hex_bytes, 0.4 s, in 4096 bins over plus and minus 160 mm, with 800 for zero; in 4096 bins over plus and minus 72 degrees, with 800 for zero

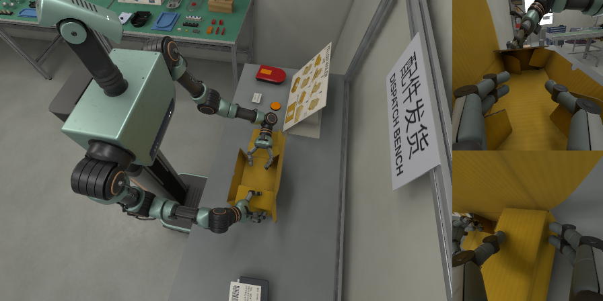R 62 979 260, 68 61 40, 9 47 -88, 67, tips 0 -43 145, 12 41 147, -12 41 146. L 68 994 453, -27 15 -95, -95 14 29, 54, tips 0 36 145, 12 -35 146, -12 -37 146. Base. Camera 1076, -8 88 47, 100 9 0

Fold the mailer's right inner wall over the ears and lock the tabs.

8037FE7F88008008007BD8008108038008008008008008009A67E574480580B7E41E280097A7FF80068C8008006897FF800800800
